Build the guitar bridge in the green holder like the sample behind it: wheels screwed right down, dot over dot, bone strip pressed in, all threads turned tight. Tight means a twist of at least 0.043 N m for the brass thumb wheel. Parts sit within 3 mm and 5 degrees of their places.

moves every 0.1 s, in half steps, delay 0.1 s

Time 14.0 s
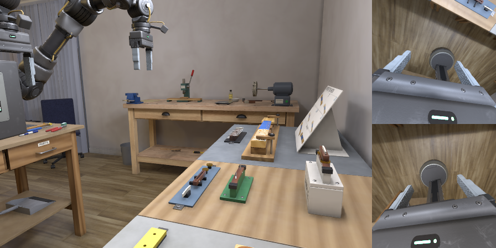C511 R390506413500600500477500403110e339419370 L460496498500600500477500403110e399435518

hold
B504500499
B513500495
B526500491
B539500486
B550499482
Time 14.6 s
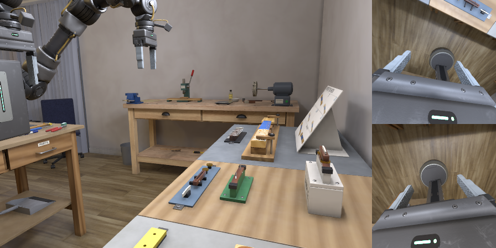C511 R395505410501600500475500403110e342419368 L466495495501600500475500403110e405435516

B558499478
L504502495 B564499478
R499500497 B567499478
B566498476
L500500500 B562499477
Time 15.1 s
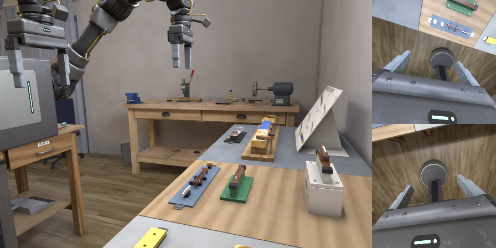C511 R423506394500600500468500405110e365419357 L500496473500600500468500405110e438435500

B556499481
B547499485
L494498504 B535499487
B522500493
hold
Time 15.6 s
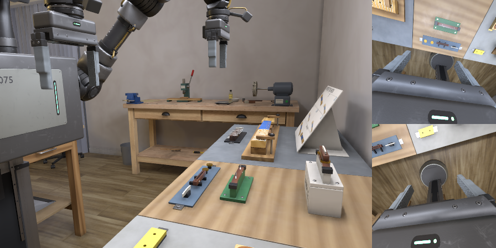C511 R443506380500600500462500408110e384419346 L525496454500600500462500408110e467435484

hold
hold
hold
hold
L504506499500500500460
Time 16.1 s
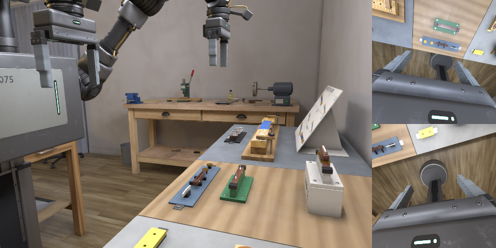C511 R443506380500600500462500408110e385419345 L525496454500600500462500408110e469435483

L498518506500496500500
L492536512500494500500e508504543
L489564519500488500500e513512564
L489586524500486500500e523524578
L489598524500484500500e535540582
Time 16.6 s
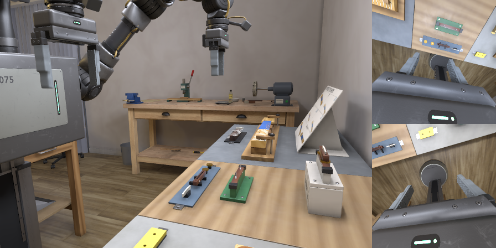C511 R443506380500600500462500408110e385420345 L524505456500600500467500406070e470436490

L489602526500484500500e535546576
L486604527498482499500
L484602526498482499500
L484602526498482499500
L486602527500482500500e536568549
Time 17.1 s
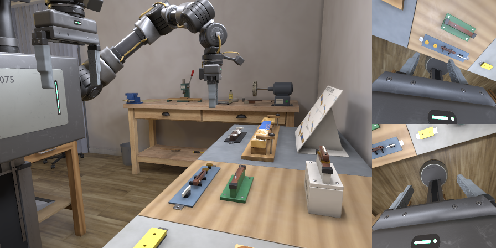C511 R443506380500600500462500408110e385419345 L521530462501600500481500402070e479448508

L489594524500484500500
L491584520500486500500
L493564513500492500500
L494544506500496500500
L497522501
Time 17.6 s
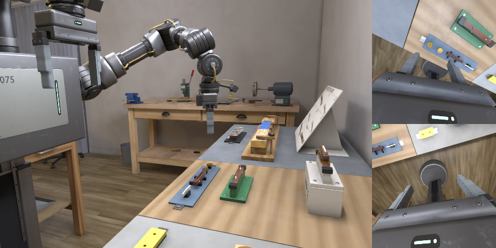C511 R444506380500600500462500408110e385419345 L519550467501600500492500400070e486462517

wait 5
L500500500
hold
hold
L499516504500502500460
L500534506499504502500e513534511
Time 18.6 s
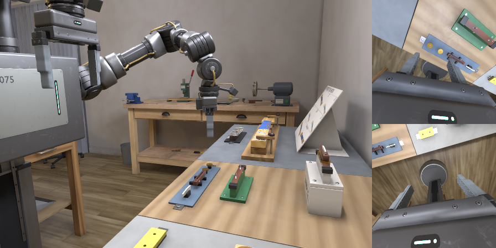C511 R443506380500600500462500408110e385419345 L519552467501600500492500400070e487464517

L500560513499506502500e520552516
L501576515500508500500
L501582515500508500500e521562514
L500576513500508500500e518560510
L501558509
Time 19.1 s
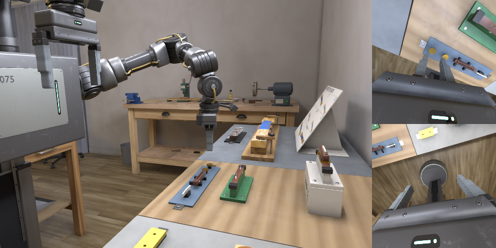C511 R444506380500600500462500408110e386419345 L519568470500600500486500401030e491474520

L501540504
L500520500
hold
hold
hold
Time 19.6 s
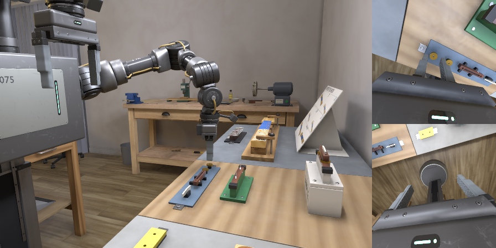C511 R443506380500600500462500408110e385419345 L519575471500600500485500401030e493481521

hold
L498514499
L496528499e507524498
L496536501e508534501
L497530501e507534505
L500520500
hold
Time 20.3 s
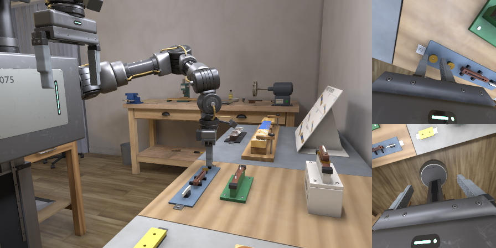C511 R443506380500600500462500408110e385419345 L518581471500600500485500401030e494486521

hold
hold
hold
L500500500500502500487
hold
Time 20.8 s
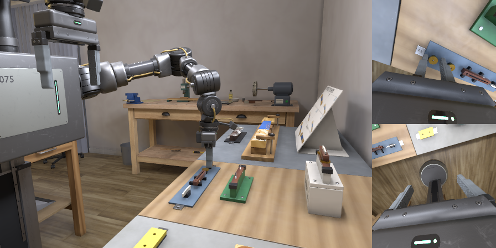C511 R443506380500600500462500408110e386419345 L518582471500600500485500401030e494488521

hold
hold
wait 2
L498488499500500500495
L498468499
L505446493
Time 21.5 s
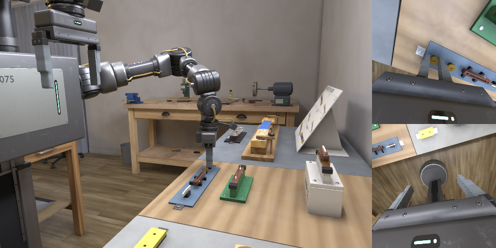C511 R443506380500600500462500408110e386419345 L518582471500600500484500401021e494487521

L512432483
L527438459500498500500
L548458430
L562478407502496501500e522484389
L568484399e520492378
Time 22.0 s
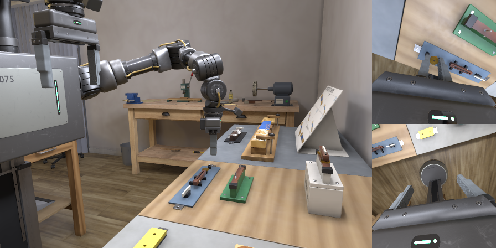C511 R443506380500600500462500408110e386419345 L523569464500600500485500401021e495481514

L566486402e513498378
L558488412499498497500e509506384
L547498432e504510404
L530512456
L516518478500498500500
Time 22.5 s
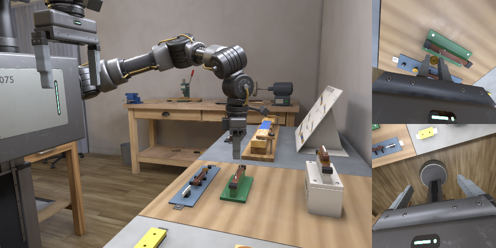C511 R443506380500600500462500408110e385419345 L538566442500600500487500401021e498481485

L506514494
hold
hold
hold
hold
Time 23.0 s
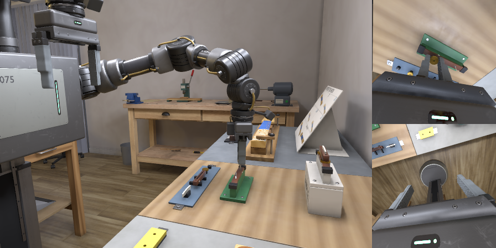C511 R443506380500600500462500408110e386419345 L540568439499600500488500401021e498483481

hold
L500500500
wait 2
L497500501
L495502502
L497506503
L497508501
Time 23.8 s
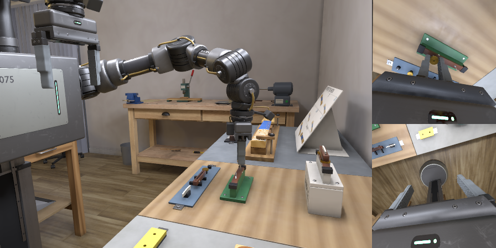C511 R443506380500600500462500408110e386419345 L540569439500600500488500401021e498483482

L500510500
L500510500
L500508500
L500506500
hold
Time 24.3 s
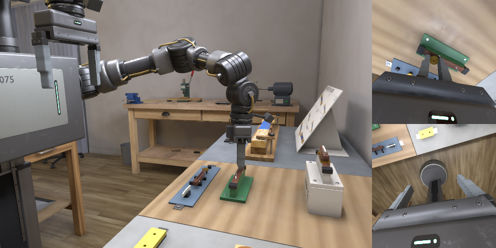C511 R443506380500600500462500408110e386419345 L540571439499600500488500401021e498484482

hold
hold
L497508501
L497514501
L500516500
L500512500
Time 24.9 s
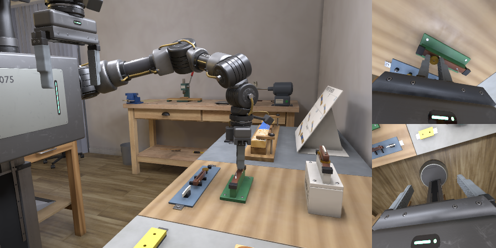C511 R443506380500600500462500408110e386419345 L539573439500600500488500401021e499485482

L500508500
hold
hold
hold
L500504500500550500500
